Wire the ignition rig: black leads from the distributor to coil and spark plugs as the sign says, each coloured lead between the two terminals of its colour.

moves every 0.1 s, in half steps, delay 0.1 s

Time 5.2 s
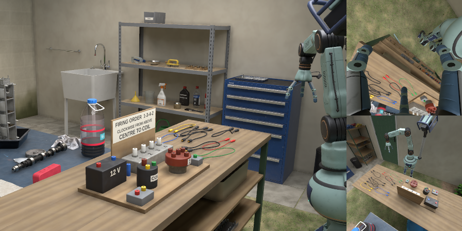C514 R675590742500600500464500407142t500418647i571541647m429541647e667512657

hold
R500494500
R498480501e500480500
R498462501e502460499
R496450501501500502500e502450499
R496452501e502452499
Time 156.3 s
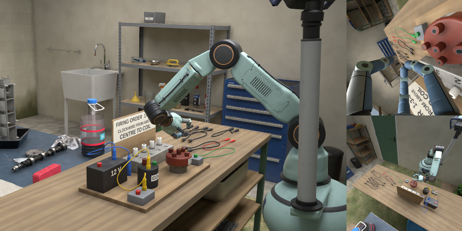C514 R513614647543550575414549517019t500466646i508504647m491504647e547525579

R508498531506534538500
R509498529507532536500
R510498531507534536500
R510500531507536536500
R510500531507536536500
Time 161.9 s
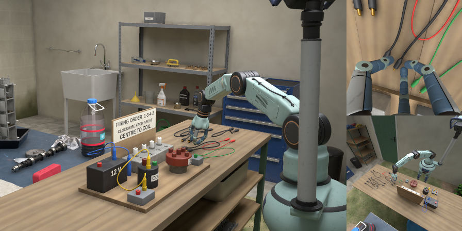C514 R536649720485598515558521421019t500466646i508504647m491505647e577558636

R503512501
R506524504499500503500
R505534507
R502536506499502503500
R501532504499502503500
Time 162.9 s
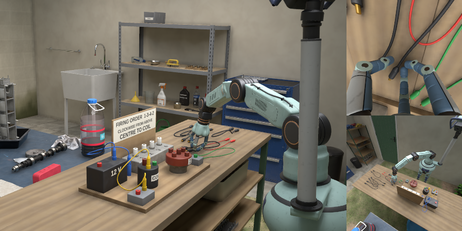C514 R536659721483598514557521421019t500466646i508504647m491505647e578566638

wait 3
R500504500t500504501i495498500m505497500
R498508501
Rt500505500
Rt500506500
Rt500506500
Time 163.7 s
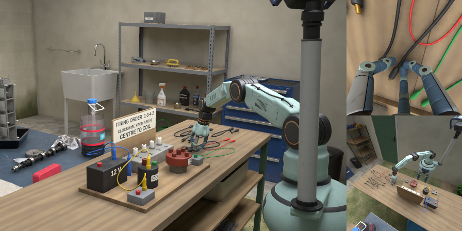C514 R536659721483598514557521421012t500471647i506503648m493502648e578566638

Rt500506500
Rt500506500
Rt500506500
Rt500506500
Rt500506500i497499499m504499499
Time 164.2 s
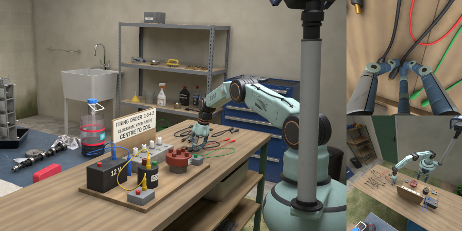C514 R536659721483598514557521421006t500481647i506503648m493502648e578566638

Rt500506500i494497499m507498499
Rt500506500
Rt500507499m506498498
Rt500509499
Rt500517491i478488485m522488485
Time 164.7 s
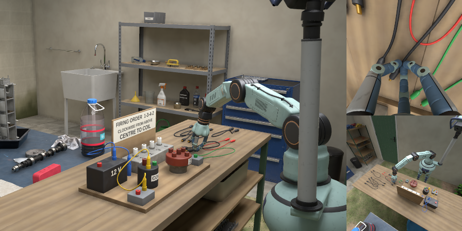C514 R536659721483598514557521421002t500486649i505503649m494502649e578566638

Rt500530480i464479466m537480465
Rt500539469i456475447m545475446
hold
hold
hold
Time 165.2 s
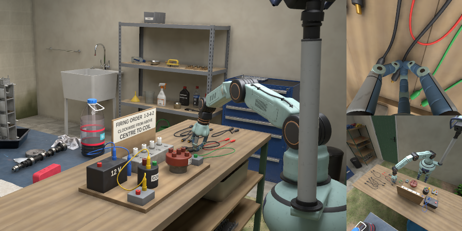C514 R536659721483598514557521421000t500488648i505502649m495502649e578566638

R500478500502498499500
R500444500504494499500
R498408501509480496500
R499394498513468490500
R499384496516460487500
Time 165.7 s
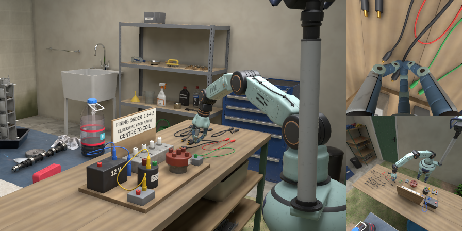C514 R536645721484597517565524428000t500488648i505502649m495502649e578557636

R498384494518456485500
R498388494517454483500
R497392493516454481500
R499398492518456480500
R498400490518456480500
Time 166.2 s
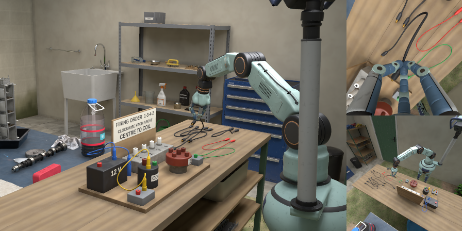C514 R536614720489596528592520465000t500488648i505502649m495502649e578538627

R496402489518456480500
R496404489517456478500
R498406488517458476500
R498412488515460477500
R496414489517458476500
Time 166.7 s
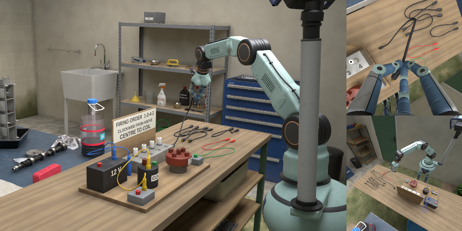C514 R535587717495592540600502508000t500488648i505502649m495502649e579524617

R496410489518458474500
R498412488515460473500
R495414487515460473500
R496416489517462472500
R498414488519462471500
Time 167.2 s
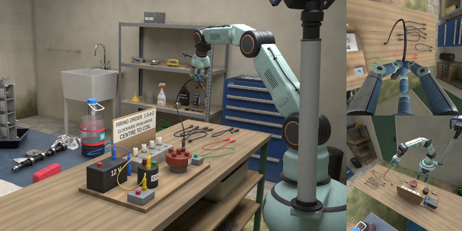C514 R534563714499585552586474544000t500488648i505502649m495502649e580516608

R498414488516464470500
R498416488516464468500
R496418489517464468500
R496416484517466466500
R496418478516466464500
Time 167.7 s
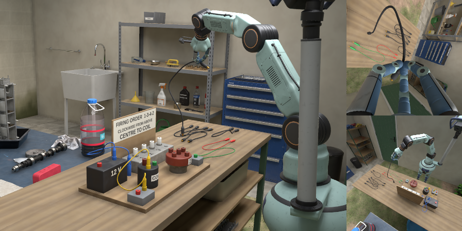C514 R534539711503575566554444562000t500488648i505502649m495502649e581511601

R494422472514466464500
R492428462512468463500
R489432455511468461500
R487444449509468462500
R486452443506468461500
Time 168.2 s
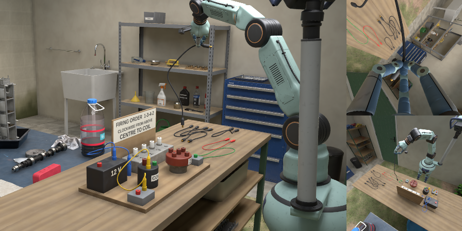C514 R532519701505566575510425565000t500488648i505502649m495502649e581506593

R487460439506468459500
R485470435504470460500
R487480434502470461500
R485488435502470461500
R485492435501470459500
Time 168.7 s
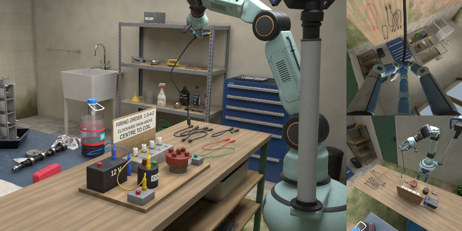C514 R528510684506560579462428558000t500488648i505502649m495502649e585500581

R485496435499470460500
R486498437499470460500
R486500437501468459500
R486500437502470461500
R487500434501470459500
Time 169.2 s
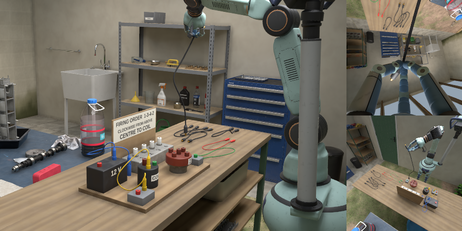C514 R524509666505557582422451539000t500488648i504502649m495502649e590496571

R488500436502470461500
R486502437504468460500
R486504437504468460500
R486504437504468460500
R488508440504470460500
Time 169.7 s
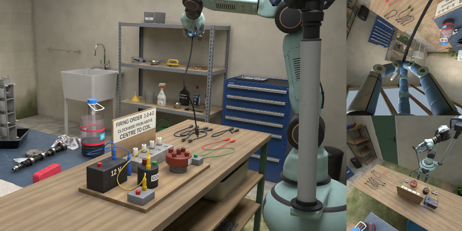C514 R520510649502553585402485511000t500488648i504502649m495502649e597493563

R488512440506470459500
R488516442506470459500
R489520444506470461500
R490524446508472458500
R489528449508474458500
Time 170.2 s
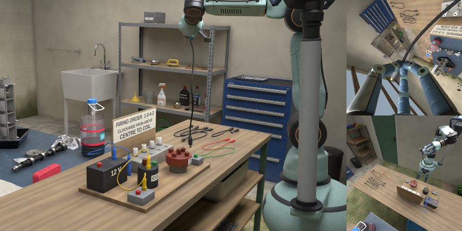C514 R516514633496548588404524483000t500488648i504502649m495502649e602492560

R488534453508474458500
R490538457509474456500
R494542462511476455500
R493546466510478453500
R494550472510480453500
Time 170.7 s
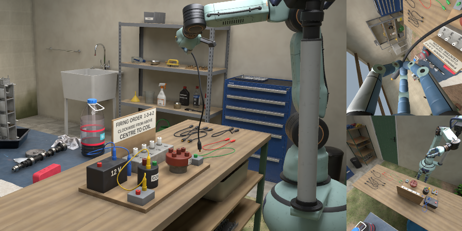C514 R514524621494542591428561467000t500488648i504502648m495502649e604491559

R495552476510480453500
R497554480510482453500
R497554482510484453500
R496556484512484453500
R496556484512484453500
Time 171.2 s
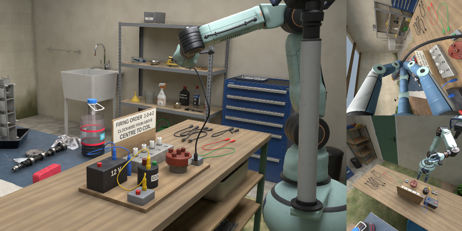C514 R512538615495535593469589465000t500488648i504502648m495502649e599492558

R497556486512484453500
R499556487512486453500
R498556490512486453500
R498556490512486453500
R498558490512488453500
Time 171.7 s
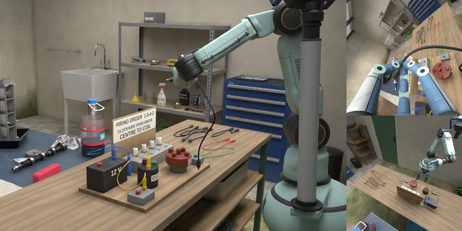C514 R512553612496526596517595475000t500488648i504502648m495502649e590494557

R499558492512488453500
R500560494512488453500
R500560496512488453500
R500562496512488453500
R499564496511488451500
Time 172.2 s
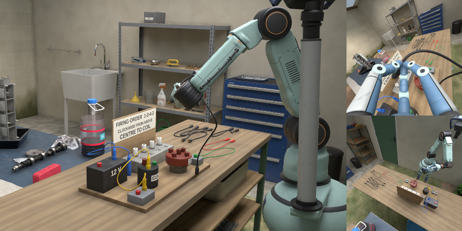C514 R511570610495517598560579489000t500488648i504502648m495502649e578498556

R499562498512490453500
R502564499512490453500
R501568502511490451500
R500570504511490451500
R498574507511492451500
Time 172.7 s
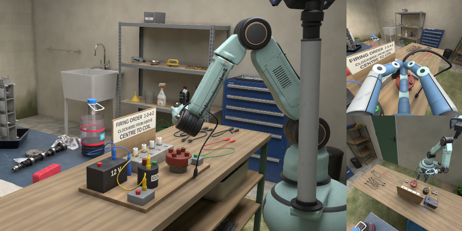C514 R511587610491510599590544504000t500488648i504502648m495502649e563507554

R497578514511494451500
R492582529511498451500
R488578546511502455500
R484558564507506469500
R480534570507510484500
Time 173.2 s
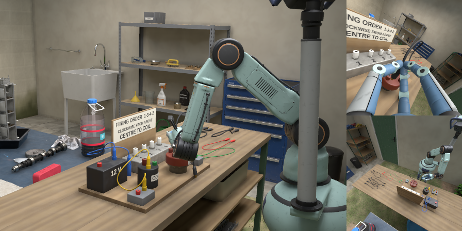C514 R509608618493504600600500507000t500488648i504502648m495502649e544523557

R488516546504508494500
R497504514
hold
hold
R495508515501502502500
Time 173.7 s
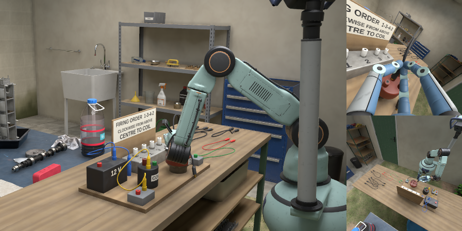C514 R507611626497501600600495503000t500488648i504502648m495502649e540530563

R490514525503506501500
R493510520
hold
hold
hold
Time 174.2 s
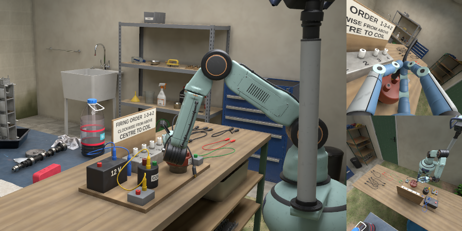C514 R506613630500500600600496500000t500488648i504502648m495502649e538533566

hold
hold
hold
hold
R500502500499500503500
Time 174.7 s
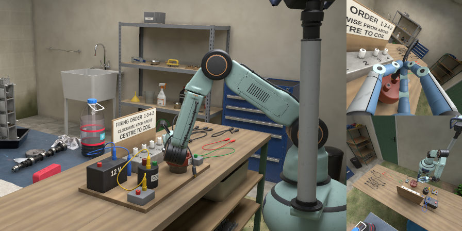C514 R506613630500500600600496500000t500488648i504502648m495502649e538533566

R503514501493500505500
R507524502490500506500
R507522502490500506500
R503516501491500505500
R500510500
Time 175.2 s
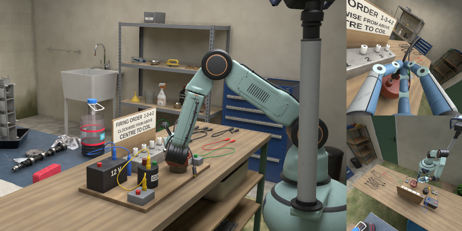C514 R507618630500507600600501500000t500488648i504502648m495502649e538533566

R500504500
hold
hold
R501502502
R501506504
R501508504
